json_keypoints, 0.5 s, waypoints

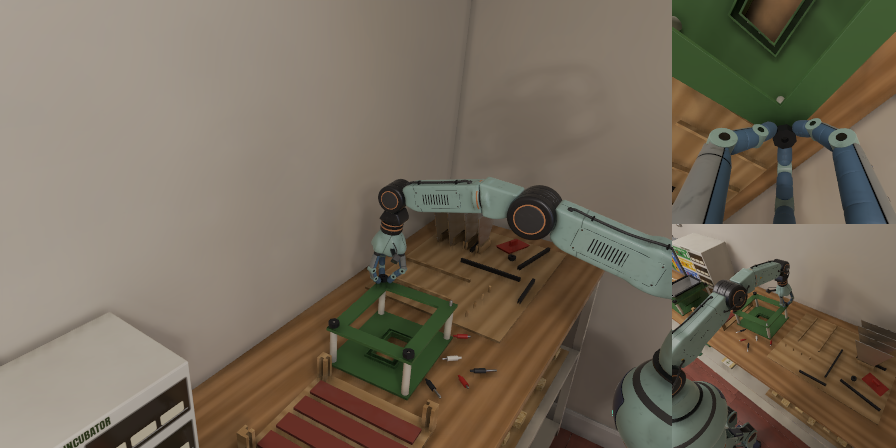R 718 33 953, 8 0 -100, 97 22 8, 22, tips 0 -18 145, 17 10 146, -16 10 146. Base. Camera 66 1156 1739, 53 -73 -44, -80 -60 2
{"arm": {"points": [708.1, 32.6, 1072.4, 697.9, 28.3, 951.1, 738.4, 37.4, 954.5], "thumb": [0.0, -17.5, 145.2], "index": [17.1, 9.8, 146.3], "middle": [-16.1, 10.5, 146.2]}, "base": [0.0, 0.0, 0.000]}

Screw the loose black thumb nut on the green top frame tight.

{"arm": {"points": [707.9, 30.9, 1073.0, 709.8, 42.3, 952.7, 727.4, 21.3, 954.2], "thumb": [0.0, -9.4, 141.7], "index": [3.2, 2.9, 139.1], "middle": [-4.9, 0.9, 139.6]}}
